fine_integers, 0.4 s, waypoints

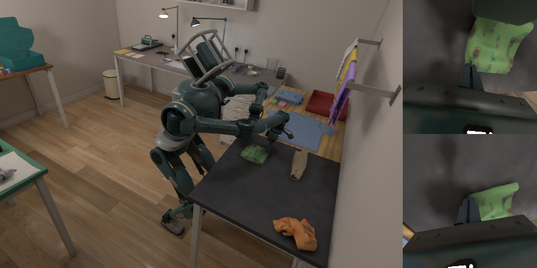R 423 140 784, -8 -24 -97, 1 -97 24, 4. L 313 140 784, 11 -24 -96, -4 -97 24, 3. Base. Camera 579 -985 1592, -38 73 -57, 86 50 6
42333,13990,78407,28989,-12,-1211,355,31337,14050,78421,28954,-412,1728,331,0,0,0

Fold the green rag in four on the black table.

42402,14168,78260,29149,15,-1284,1855,31335,14033,78460,28950,-404,1720,869,-15,-11,-2
